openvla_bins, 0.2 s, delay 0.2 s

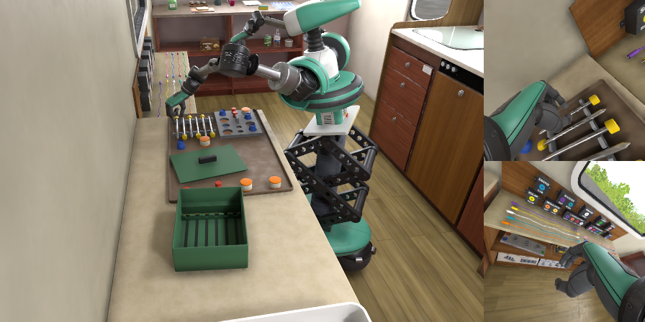R -25 -545 1961, 0 84 53, -97 -14 21, 30, tips 15 25 124, 24 69 125, 7 69 125, -10 40 66, -21 39 60. L -286 -188 1641, 0 84 54, 99 -9 14, 5, tips 15 -32 124, 16 -60 125, 6 -44 75, -10 -40 66, -21 -39 60. Base. Camera 779, 0 -84 -54

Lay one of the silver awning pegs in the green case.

128 128 128 128 128 128 79 128 128 128 128 128 128 128 128 128 128 128 128 128 128 128 128 137 134 128 130 129 13 128 128 128 128 128 128 128 128 128 128 128 128 128 128 128 128 128 128
